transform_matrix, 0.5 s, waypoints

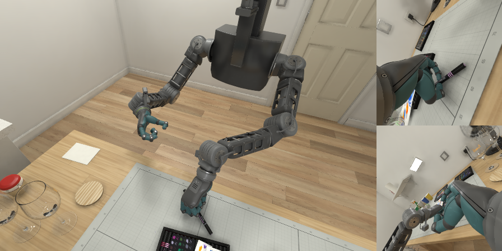R 651 -74 172, -3 99 -10, 100 4 3, 26, tips 16 18 107, 17 75 108, 6 44 74, -10 40 66. L 766 142 3, 13 33 -94, -94 34 -1, 0, tips 17 -33 106, 23 -53 108, 6 -44 68, -10 -41 60. Base. Camera 1024 237 653, -65 -36 -67, -51 86 3
right matrix: -0.038 0.999 -0.032 0.651 0.100 0.036 0.994 -0.074 0.994 0.035 -0.102 0.172; gripper: 0.026; thumb: 0.016 0.018 0.107; index: 0.017 0.075 0.108; middle: 0.006 0.044 0.074; ring: -0.010 0.040 0.066
left matrix: -0.311 -0.942 0.127 0.766 -0.884 0.336 0.326 0.142 -0.350 -0.011 -0.937 0.003; gripper: 0.000; thumb: 0.017 -0.033 0.106; index: 0.023 -0.053 0.108; middle: 0.006 -0.044 0.068; ring: -0.010 -0.041 0.060
base: 0.000 0.000 0.000

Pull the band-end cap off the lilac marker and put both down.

right matrix: -0.038 0.999 -0.032 0.653 0.101 0.036 0.994 -0.074 0.994 0.034 -0.102 0.172; thumb: 0.016 0.019 0.107; index: 0.016 0.076 0.108; ring: -0.010 0.040 0.067
left matrix: -0.310 -0.943 0.122 0.766 -0.883 0.333 0.331 0.146 -0.353 -0.005 -0.936 0.005; thumb: 0.019 -0.038 0.102; index: 0.021 -0.043 0.102; middle: 0.006 -0.044 0.064; ring: -0.010 -0.042 0.057
